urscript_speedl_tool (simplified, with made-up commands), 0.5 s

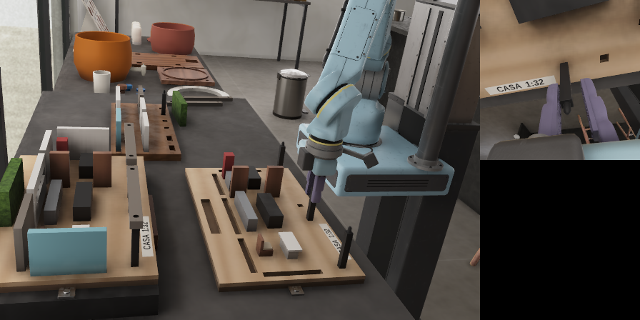R 193 433 870, 0 100 0, -22 0 98, 22. Base. Camera 508, 4 40 92, 99 -11 0

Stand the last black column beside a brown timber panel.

speedl(in_tool([0.019, 0.048, -0.138, 0.00, 0.00, 0.00]), a=5)
rq_move(176)
set_base([0.000, 0.000, 0.000])
